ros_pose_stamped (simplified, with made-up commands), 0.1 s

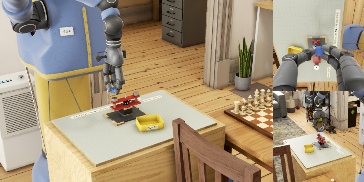R 692 -45 149, 1 -1 -100, -100 2 -1, 17, tips 0 -20 176, 15 19 177, -15 19 177. Camera 2249 -753 894, -81 42 -41, 47 88 -1
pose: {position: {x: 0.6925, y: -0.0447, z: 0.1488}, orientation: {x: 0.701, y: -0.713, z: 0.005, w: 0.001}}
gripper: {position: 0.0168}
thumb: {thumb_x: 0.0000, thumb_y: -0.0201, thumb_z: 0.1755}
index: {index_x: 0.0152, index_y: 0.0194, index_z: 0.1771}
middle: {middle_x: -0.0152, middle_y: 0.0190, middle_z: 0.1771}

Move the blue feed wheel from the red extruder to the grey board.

pose: {position: {x: 0.6793, y: -0.0966, z: 0.1367}, orientation: {x: 0.633, y: -0.774, z: 0.004, w: 0.001}}
gripper: {position: 0.0020}
thumb: {thumb_x: 0.0000, thumb_y: 0.0167, thumb_z: 0.1545}
index: {index_x: 0.0152, index_y: -0.0096, index_z: 0.1634}
middle: {middle_x: -0.0152, middle_y: -0.0097, middle_z: 0.1636}
